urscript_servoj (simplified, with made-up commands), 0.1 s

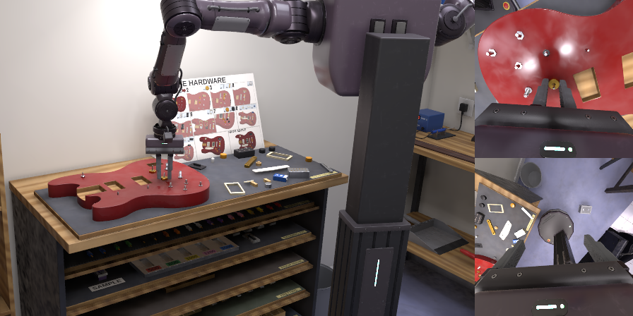R joints 157 53 -121 141 -77 44 -157, 306 -190 439, 0 1 -100, -51 -86 0, 110. L joints 66 104 -114 102 -42 -3 81, 210 542 76, 0 0 -100, 7 100 0, 20. Torso joints 916. Base. Camera -1466 696 714, 92 -21 -32, -20 -98 5
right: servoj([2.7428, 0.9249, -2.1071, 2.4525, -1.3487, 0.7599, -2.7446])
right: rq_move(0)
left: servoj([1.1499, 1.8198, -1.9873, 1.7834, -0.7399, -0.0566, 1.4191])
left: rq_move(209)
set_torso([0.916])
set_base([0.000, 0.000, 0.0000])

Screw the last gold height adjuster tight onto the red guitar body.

right: servoj([2.7414, 0.9261, -2.1085, 2.4538, -1.3477, 0.7571, -2.7441])
left: servoj([1.1366, 1.8160, -1.9796, 1.7838, -0.7357, -0.0558, 0.9517])
left: rq_move(255)
set_base([0.000, 0.000, 0.0001])
